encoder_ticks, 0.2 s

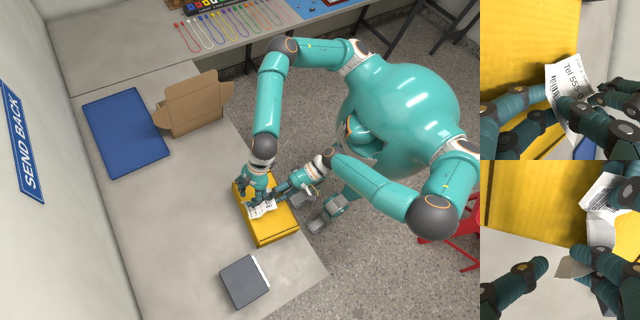R joints 129 38 -104 74 113 -62 -49, 606 -4 130, 21 14 -97, -29 95 8, 20, tips 0 -20 145, 12 17 146, -12 18 147. L joints 128 45 -108 125 -139 73 119, 533 29 116, 79 -8 -61, 61 -6 79, 0, tips 0 5 144, 12 -17 146, -12 -3 146. Torso joints 435. Base. Camera 817 239 956, -27 -40 -88, -87 49 5
3513,2481,864,2888,3337,1341,1487,20,0,-20,145,12,17,146,-12,18,147,3501,2563,822,3467,468,2882,3397,0,0,5,144,12,-17,146,-12,-3,146,435,0,0,2048

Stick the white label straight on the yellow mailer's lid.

3511,2476,866,2884,3335,1342,1489,20,0,-20,145,12,18,146,-12,18,147,3494,2561,820,3466,461,2880,3399,0,0,-3,140,12,-12,145,-12,7,142,435,0,0,2048
